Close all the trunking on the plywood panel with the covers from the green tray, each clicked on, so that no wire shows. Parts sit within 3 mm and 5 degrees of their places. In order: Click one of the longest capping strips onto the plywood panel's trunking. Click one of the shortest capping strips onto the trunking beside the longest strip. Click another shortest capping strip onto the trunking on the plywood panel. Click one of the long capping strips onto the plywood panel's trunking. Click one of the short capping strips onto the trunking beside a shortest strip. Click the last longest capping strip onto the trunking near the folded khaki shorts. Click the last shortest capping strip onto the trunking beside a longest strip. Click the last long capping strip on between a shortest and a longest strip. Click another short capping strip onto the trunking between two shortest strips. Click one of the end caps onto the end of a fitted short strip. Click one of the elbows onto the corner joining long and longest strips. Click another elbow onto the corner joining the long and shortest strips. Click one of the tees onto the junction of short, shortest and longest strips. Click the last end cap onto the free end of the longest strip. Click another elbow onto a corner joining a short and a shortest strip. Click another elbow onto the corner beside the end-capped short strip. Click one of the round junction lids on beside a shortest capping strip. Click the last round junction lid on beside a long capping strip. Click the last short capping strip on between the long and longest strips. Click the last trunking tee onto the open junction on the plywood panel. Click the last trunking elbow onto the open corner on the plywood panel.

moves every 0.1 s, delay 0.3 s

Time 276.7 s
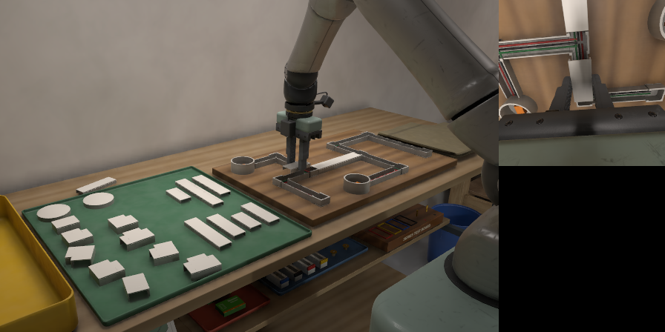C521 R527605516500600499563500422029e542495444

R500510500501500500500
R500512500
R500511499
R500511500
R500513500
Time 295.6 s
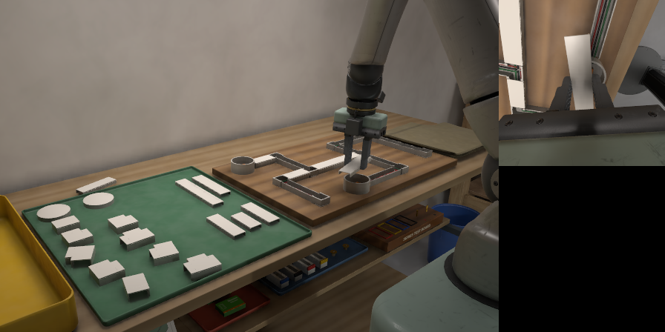C521 R565601508500600500579500438029e563482442

R516511510500507500500
R507508504
R502503501501501500500
hold
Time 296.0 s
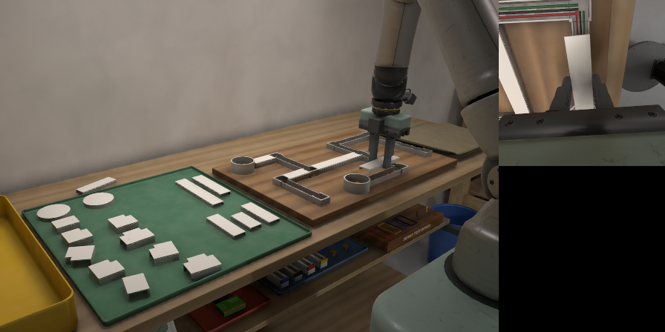C521 R579604517500600499564500423029e566487450

R499499500500500500500
hold
hold
R500505500
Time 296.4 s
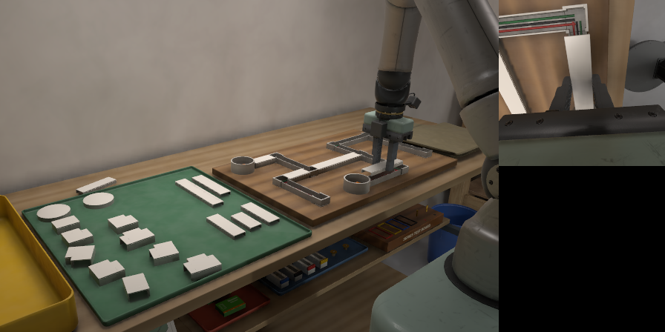C521 R580606518500600500563500422029e566488451

R500510500
R500512500
R500511500
R500511500
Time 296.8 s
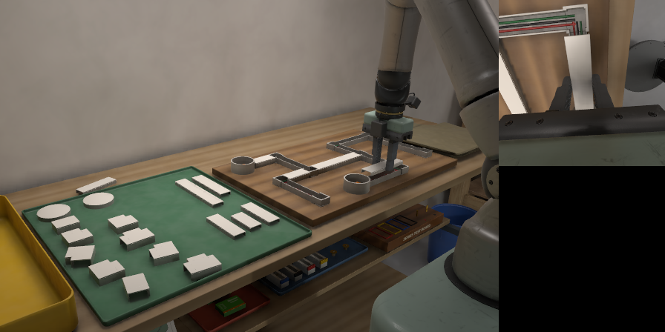C521 R581607518500600500563500422029e566489452

R500512500
R500513499
R500517500
R500518500
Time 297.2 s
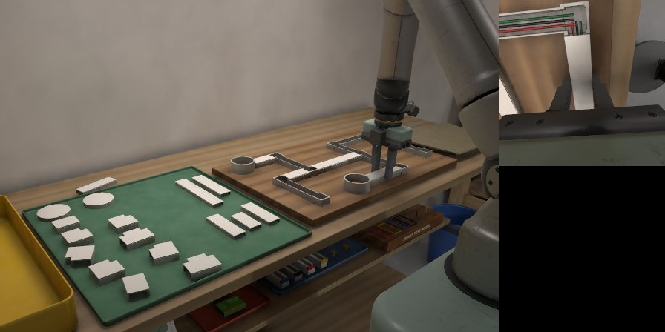C521 R581611518500600500563500422029e566491454

hold
hold
R500508500
R500500500
